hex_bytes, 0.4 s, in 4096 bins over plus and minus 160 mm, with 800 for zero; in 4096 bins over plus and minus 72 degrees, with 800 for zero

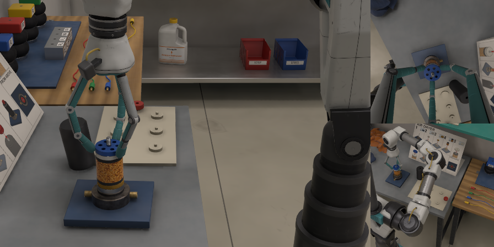R -122 474 851, -3 100 0, -69 -2 72, 44, tips 0 -28 199, 25 15 199, -24 14 199. Base. Camera 606, 1 45 89, 100 -2 0

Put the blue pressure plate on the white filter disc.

79C9E764D7E286B802AA680077B80386483680378D83E803800800800
